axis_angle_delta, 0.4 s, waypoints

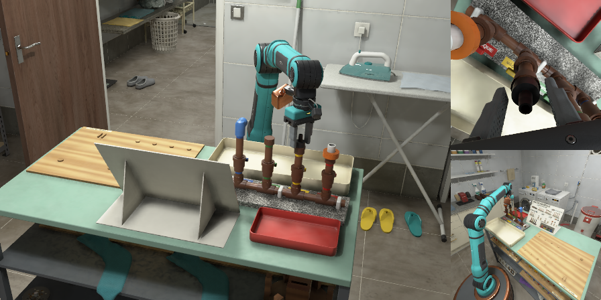R 487 576 1098, 0 0 -100, 98 -19 0, 47. Base. Camera 1664 1472 1811, -61 -65 -46, -73 68 2

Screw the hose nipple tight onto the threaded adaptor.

position: -0.2 -0.1 4.5; rotation: 0.14 0.16 -0.98 0.2
base: 0.0 0.0 0.0
